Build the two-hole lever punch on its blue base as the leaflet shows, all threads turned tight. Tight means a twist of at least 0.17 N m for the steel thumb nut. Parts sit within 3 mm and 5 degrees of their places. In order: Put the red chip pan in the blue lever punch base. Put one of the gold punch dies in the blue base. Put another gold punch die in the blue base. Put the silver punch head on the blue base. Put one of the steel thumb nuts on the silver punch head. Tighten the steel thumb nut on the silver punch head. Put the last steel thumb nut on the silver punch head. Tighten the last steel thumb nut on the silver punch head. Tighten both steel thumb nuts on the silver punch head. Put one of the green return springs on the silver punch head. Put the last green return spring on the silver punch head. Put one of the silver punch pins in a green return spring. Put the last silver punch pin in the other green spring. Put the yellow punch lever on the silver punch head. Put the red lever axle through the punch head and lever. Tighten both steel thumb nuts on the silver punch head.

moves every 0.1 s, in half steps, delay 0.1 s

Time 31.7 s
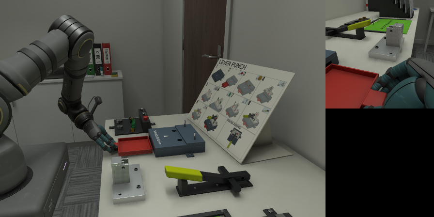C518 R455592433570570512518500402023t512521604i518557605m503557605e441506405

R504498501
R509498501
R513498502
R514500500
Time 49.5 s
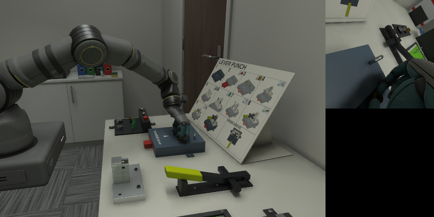C518 R511589434490599489544495410005t515526590i515550592m505537558e448510413

R497502498508500486500
hold
hold
hold
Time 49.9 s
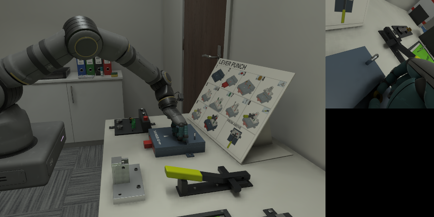C518 R511590434503600496544495410005t516526590i515550592m505537558e447506411

hold
Ri500499500
Rt499500500i500499500
Rt500499500i500501500
Rt500498500i500502500
Rt500497500i500503500
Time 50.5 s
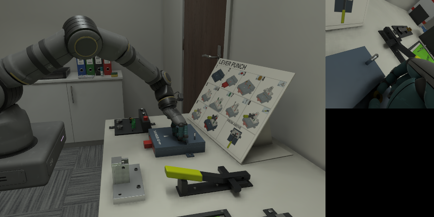C518 R511590434503600496544495410005t515526590i515550592m505537558e447506410

Rt500496501i500504500
Rt500495501i499504500
Ri499504500
Rt499496500i499502500
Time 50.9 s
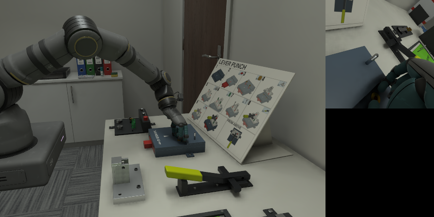C518 R511590434503600496544495410010t515523590i515554591m505537558e447506410

hold
Rt500497501i500499500
Rt499500501i500501500m500500505
Rt499501500i500498499m500500503
Rm500500501
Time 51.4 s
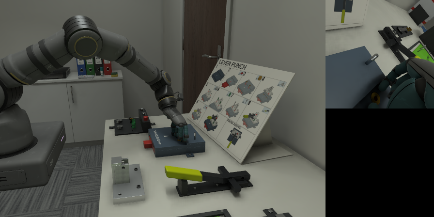C518 R511590434503600496544495410014t515520590i514555591m505537558e447506410

R501496498t499501500
R499468502500496500500i500501500m500500499
R494438508500492500500t500500501i500503501m500500502
R482426522497478500500t500499501i499504501m500500503
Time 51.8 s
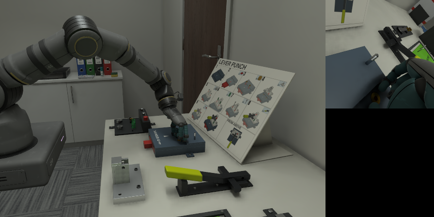C518 R511589434503600496544495410011t514521590i515554591m505536560e446505410

R472432536497466500500i499504501
R464456548494454501500
R461474551496450499500i500501500
R460490553494448501500
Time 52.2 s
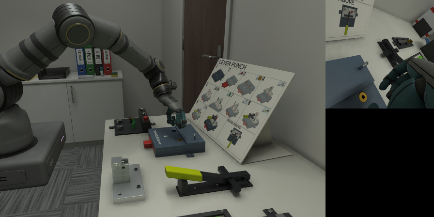C518 R508579437503600495554494416014t514520590i514558592m505536562e441497409

R460496553494448501500
R459498554496448502500
R459498554497448500500
R460500553497450500500
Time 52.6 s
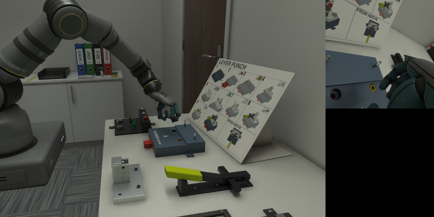C518 R501577447505600493577492437015t514520591i514559592m505536562e437492410

R460500553496450499500
R460500553496450499500
R459500554496448499500
R459500554494448501500
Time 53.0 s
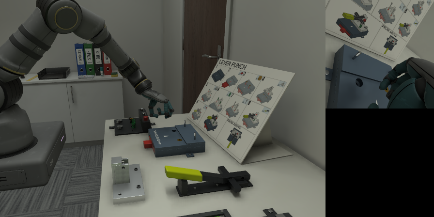C518 R495577455507599492591490461015t514520591i514559592m505536562e434489410

R460500553496448502500
R460500553496448502500
R460498553497448500500
R458498551496450499500
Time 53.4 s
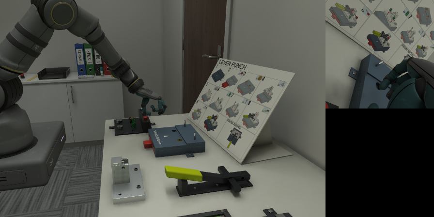C518 R489577464509599492599490488015t514520591i514559592m505536562e431487411

R458500551496450499500
R460498553496448499500e495496497
R460500553496448502500
R460500553496448502500
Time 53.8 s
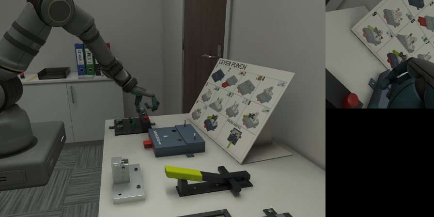C518 R482577472512599492598489516015t514520591i514559592m505536562e429485411

R460500553496448502500
R460498553496448499500
R460498553496448499500
R460500553496450499500
